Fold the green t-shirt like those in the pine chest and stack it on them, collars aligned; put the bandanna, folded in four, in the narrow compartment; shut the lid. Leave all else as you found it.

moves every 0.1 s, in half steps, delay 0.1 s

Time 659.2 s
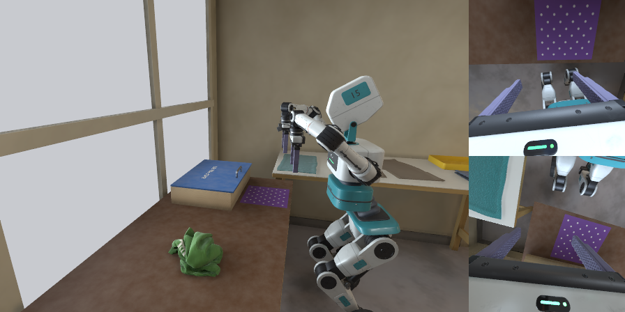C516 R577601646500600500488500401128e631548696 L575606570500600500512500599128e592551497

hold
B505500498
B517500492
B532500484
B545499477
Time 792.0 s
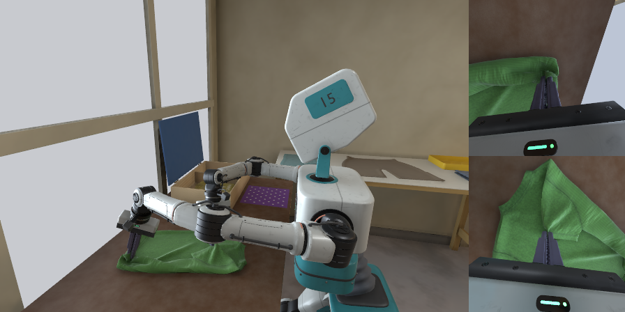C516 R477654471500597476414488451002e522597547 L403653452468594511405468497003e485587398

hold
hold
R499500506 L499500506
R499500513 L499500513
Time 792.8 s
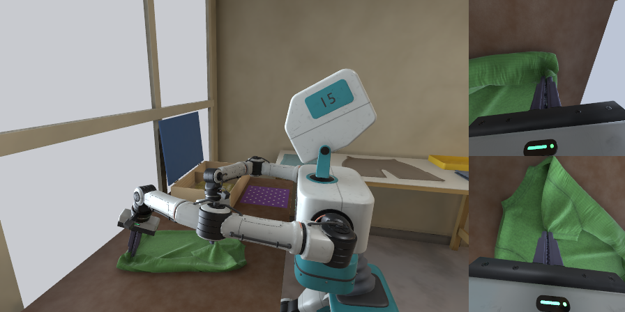C516 R477654475500597476414488450002e524597549 L403653456468594512405468497003e485588403

hold
R501500504 L498502502
hold
hold
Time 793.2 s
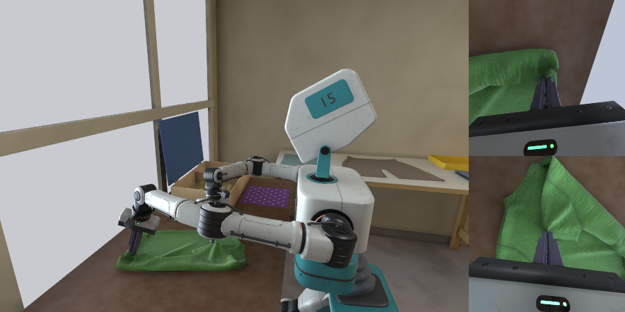C516 R477654476500597476414488450002e524598550 L403653457468594511405468497003e485589405

R500500498500500500528 L500498500500500500519
hold
R500500500 L500500500
hold
hold
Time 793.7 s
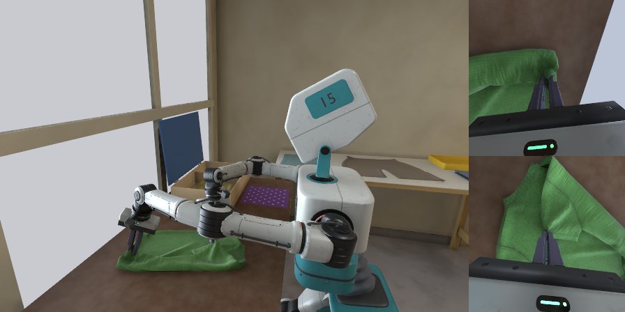C516 R477654476500597476414488450013e524598550 L403653457468594512405468497020e485589405

L500500500
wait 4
R500498500500500500503 L498500500
R500488502502500500500 L488502501501500506500
R499474504504500501506 L477502499503500512500
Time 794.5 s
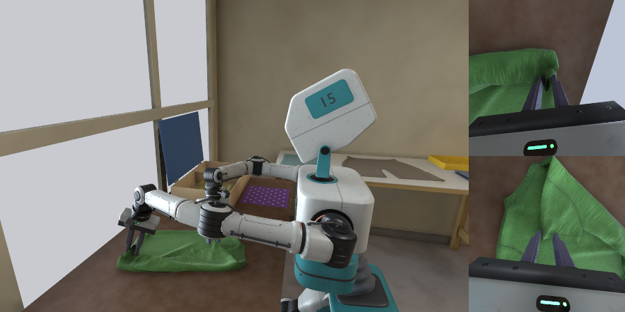C516 R477654476500597476414488450030e524598550 L402653457468594511405468497022e485589405

R499460504504500501500 L467502497505500513500
R500452510506500499504 L461502501505500513500
R499444531508500500500 L462500503505500513500
R498442554512500499505 L464498502505500513500
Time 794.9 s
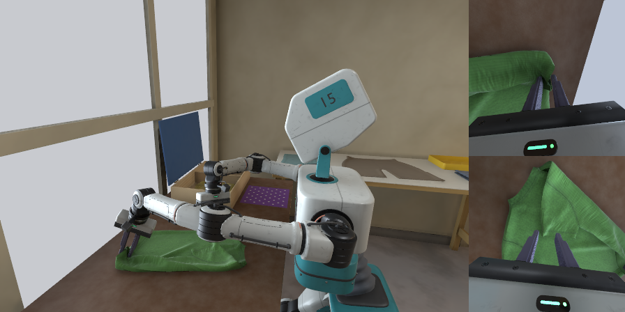C516 R477646478500598479414490450040e524593549 L396654457459590514409459496022e485590404

R498448572514500499500 L469496501505500513500
R498460582514500499500 L476496503505500513506
R499478584512500499500 L486490503502502510500
R500494580510500500503 L497482507499506506512
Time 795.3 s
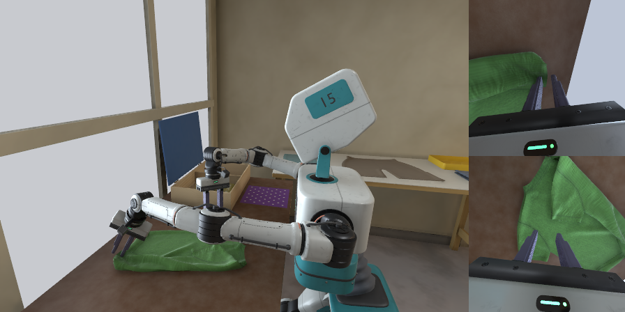C516 R476635492500599489414495449045e527586553 L389653457451585517413451494022e485592404

R499500578508500500500 L502468508499508504500e499478494
R499500578510500500500 L504458509498508502518e503472497
R499500578510500500500 L509446512498506502500
R500502574510500500500 L511446514498506502500
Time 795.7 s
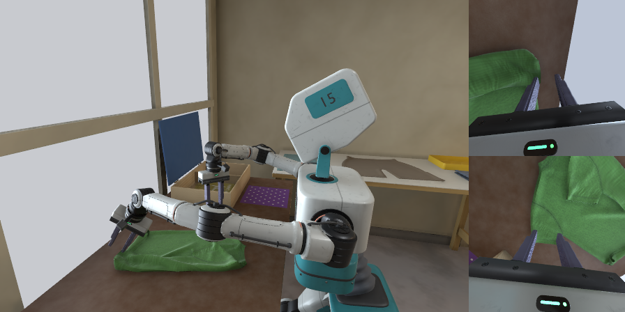C516 R476634510500600496414498449048e532585559 L389646459448583519415448499040e485588402

R500500547 L506464509
hold
hold
hold
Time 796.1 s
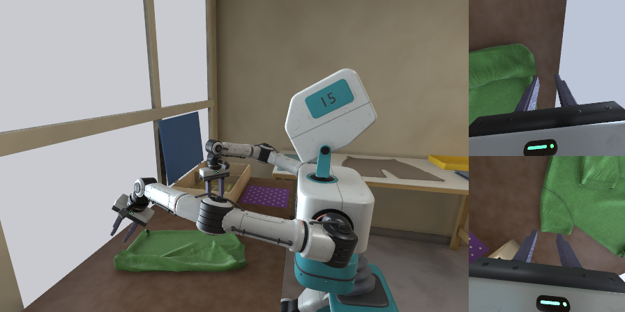C516 R476634521500600500414500449048e535585563 L390639461448583520415447502040e485584402

hold
R499500496 L500500502 B500500498
R497500495 L501500506 B500500495
R495500495500498500500 L503500512500502500500 B500500492
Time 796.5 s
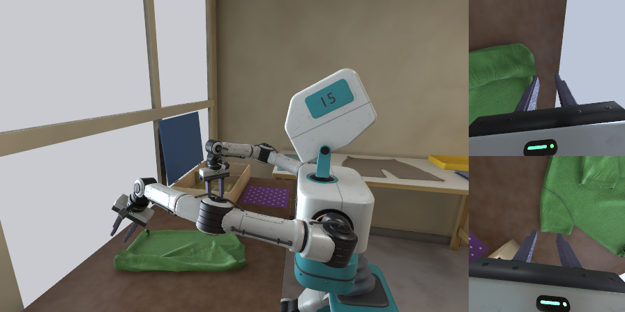C516 R476634520500600500414500449048e535585562 L390639461448583520415447502040e485584402

R492500492 L502500518500504500500 B500500489
R491500488500496500500 L502500520 B499500486
R488502484500496500500 L502500518500502502500 B499500483
R487500480500494500500 L502498516500502502500 B500500481
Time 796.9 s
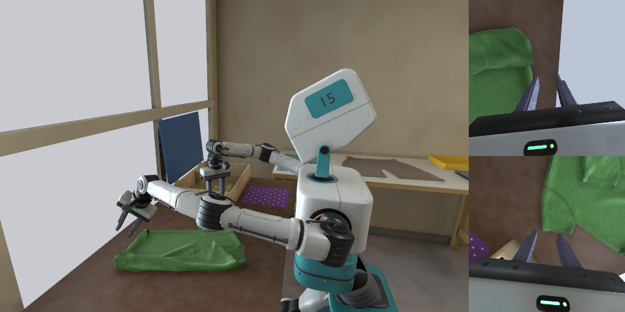C516 R477634522500600500413500450048e537584562 L392639471449583523415447506040e484584409

R482500475500494500500 L501500514500502500500 B500500480
R479500472500494502500 L501502512 B499500479
R479500470500492502500 L502500508500502500500 B499500478
R479500470500492500500 L501498506 B500500478
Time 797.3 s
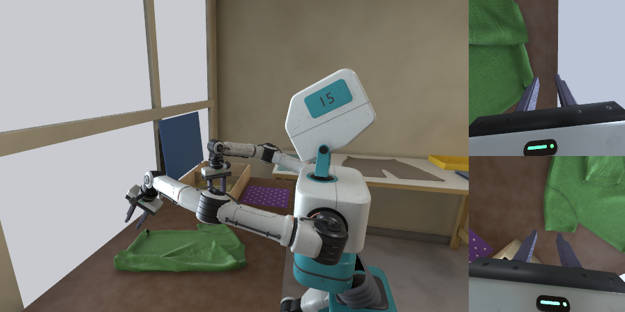C516 R478634524500600500412500452048e541584561 L394639486451583527416447512040e483585418

R476500468500492500500 B500500479
R476500468500490500500 L500500498 B499500481
R478500468500492500500 L499500494 B499500482
R479500470500492500500 L496498491500498500500 B500500484
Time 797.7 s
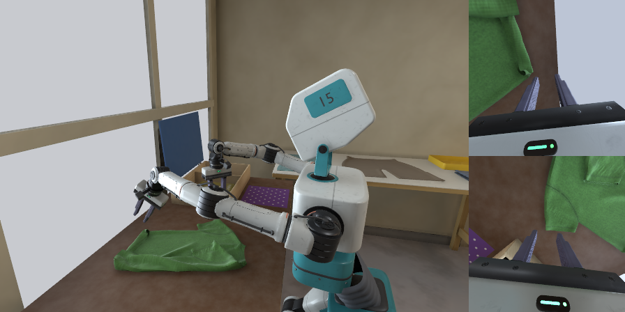C516 R478634524500600500413501451048e543584558 L398639499453583530417447519040e482585425

R480500476500492502500 L498500490500498500500 B500500486
R483500477500494502500 L497500488 B500500489
R487500478498496500500 L495500485500498500500 B500500492
R488500482500496500500 L494500483500496500500 B500500496
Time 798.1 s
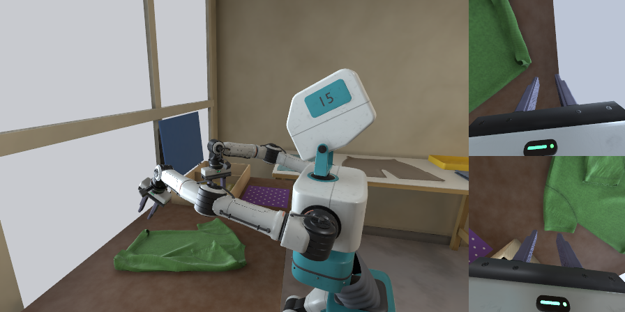C516 R477634523500600501413500451048e543583554 L400639505454583532418446521040e480585428

R491500488500496500500 L494500481
R493500489 L494498481500498500500
R494500493 L497500486
R497500497 L499502494500498500500
